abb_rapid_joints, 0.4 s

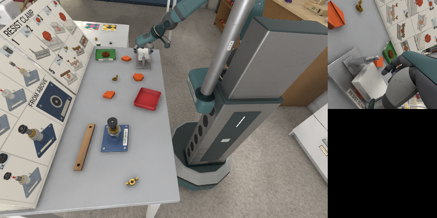R joints -63 9 129 -1 -35, 285 433 54, 39 1 -92, -1 100 0, 44, tips 15 6 124, 15 87 125, 6 44 74. Torso joints 480. Base. Camera -544 478 539, 63 -17 -75, -13 -99 11
MoveAbsJ [-63.3,9.3,129.1,-1.2,-35.2], vmax, fine, tool0;
g_MoveTo 44.1;
Set_thumb [15.3,6.3,124.4];
Set_index [14.8,87.3,125.5];
Set_middle [6.2,43.5,74.0];
Set_torso [480.4];
Set_base [0.0,0.0,0.0];

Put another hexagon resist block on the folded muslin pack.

MoveAbsJ [-72.0,3.7,132.6,-1.3,-40.1], vmax, fine, tool0;
g_MoveTo 38.6;
Set_thumb [15.3,9.3,124.4];
Set_index [15.3,84.3,125.5];
Set_middle [6.2,43.5,73.6];
Set_base [0.1,0.0,0.0];
